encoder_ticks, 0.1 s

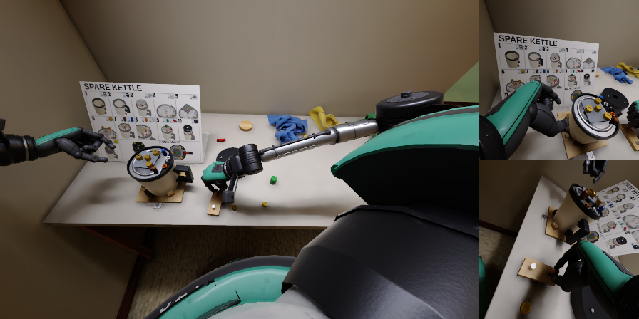R joints 63 68 -95 128 34 -41 42, 365 -134 50, 0 0 -100, 78 62 0, 2, tips 15 32 124, 16 55 126, 7 44 66, -10 40 58, -22 41 53. L joints 59 38 -54 67 110 -60 -6, 575 109 182, -34 -62 -70, -87 49 -1, 22, tips 15 -21 124, 15 -72 125, 6 -43 74, -10 -40 66, -21 -39 60. Torso joints 315. Base. Head -32 48. Camera 91 -42 566, 52 -35 -78, -53 -85 3
2760,2816,964,3500,2433,1586,2528,2,15,32,124,16,55,126,7,44,66,-10,40,58,-22,41,53,2721,2479,1437,2814,3297,1365,1975,22,15,-21,124,15,-72,125,6,-43,74,-10,-40,66,-21,-39,60,315,0,0,2048,1684,2595

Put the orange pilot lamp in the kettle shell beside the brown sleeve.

2834,2810,962,3523,2516,1548,2500,0,16,42,121,18,44,122,7,44,64,-10,41,56,-21,41,52,2722,2479,1437,2814,3297,1364,1976,22,16,-21,124,15,-72,125,6,-44,74,-10,-40,66,-21,-39,60,314,0,0,2048,1684,2595
